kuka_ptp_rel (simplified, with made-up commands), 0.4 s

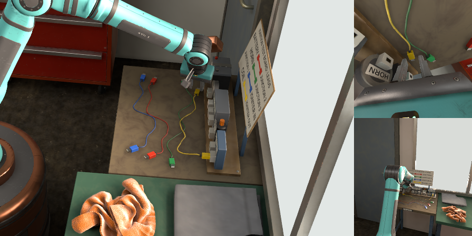R joints -5 19 95 24 60 -82, 834 154 41, 9 36 -93, -97 24 0, 30. Camera 673 -1550 1312, 5 77 -64, 99 2 10

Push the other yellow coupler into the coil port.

PTP_REL {A1 -0.38, A2 -0.39, A3 1.56, A4 -0.31, A5 -3.49, A6 6.06}
